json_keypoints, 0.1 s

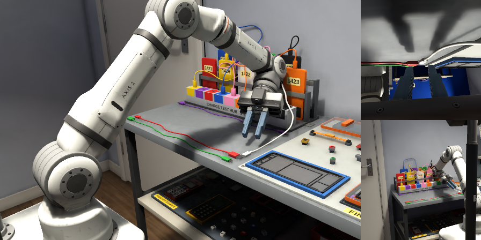R 491 -146 817, -78 -26 -56, 31 -95 0, 23. Base. Camera -181 -621 1152, 63 70 -34, 72 -69 -7
{"arm": {"points": [585.5, -115.7, 884.8, 484.6, -126.1, 817.2, 498.0, -166.8, 817.0]}, "base": [0.0, 0.0, 0.000]}

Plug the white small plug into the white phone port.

{"arm": {"points": [585.5, -115.6, 885.1, 484.7, -126.0, 817.4, 498.1, -166.7, 817.2]}, "base": [0.1, 0.0, 0.000]}
